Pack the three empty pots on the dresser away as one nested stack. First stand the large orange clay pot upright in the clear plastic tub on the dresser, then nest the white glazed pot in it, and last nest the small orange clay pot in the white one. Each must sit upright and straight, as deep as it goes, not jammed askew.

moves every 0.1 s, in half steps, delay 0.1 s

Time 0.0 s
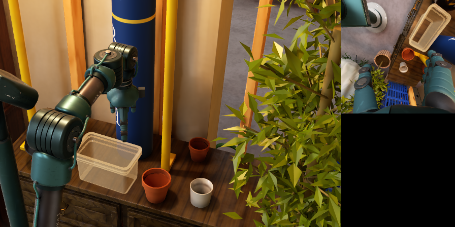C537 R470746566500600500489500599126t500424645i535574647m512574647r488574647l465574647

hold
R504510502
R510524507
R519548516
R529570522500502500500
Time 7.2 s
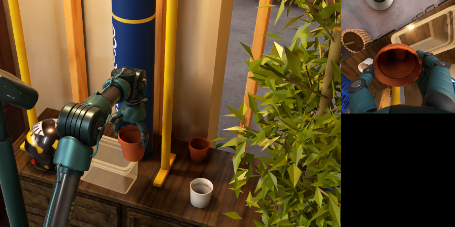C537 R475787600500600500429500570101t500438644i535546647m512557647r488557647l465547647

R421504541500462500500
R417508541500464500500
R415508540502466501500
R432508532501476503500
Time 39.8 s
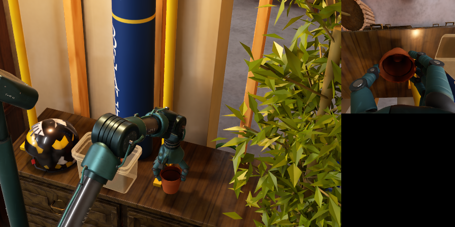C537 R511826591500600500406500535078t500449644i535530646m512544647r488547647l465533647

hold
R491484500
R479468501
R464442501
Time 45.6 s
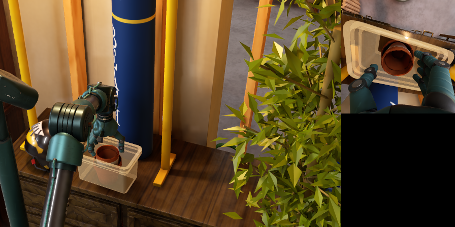C537 R448812612499600500400499507098t500440645i535546647m512555647r488558647l465550647

R500406500t500501500
R500424500t500502500r500498500
R500448500t500502500
R500476500r500498500
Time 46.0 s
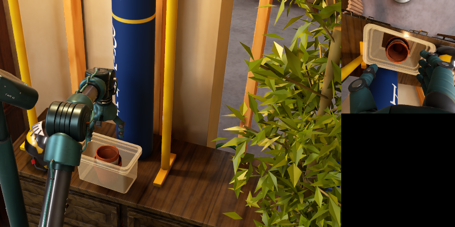C537 R448795612499600500400499507099t500441645i535557647m512557647r488559647l465557647

R500490500
hold
hold
hold
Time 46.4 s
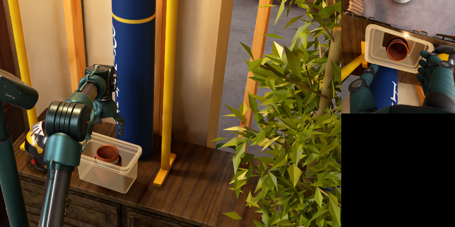C537 R448792612499600500400499507098t500441645i535557647m512557647r488557647l465557647

hold
hold
hold
hold
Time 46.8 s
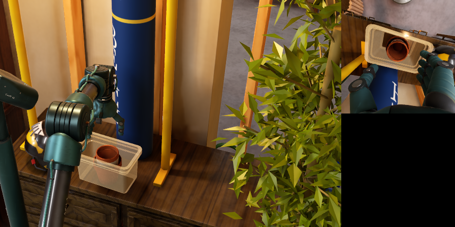C537 R448793612499600500400499507098t500441645i535557647m512557647r488557647l465557647

hold
hold
hold
hold
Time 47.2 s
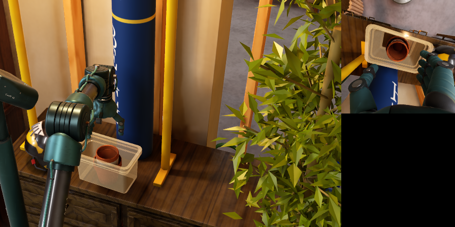C537 R448793612499600500400499507098t500441645i535557647m512557647r488557647l465557647

done
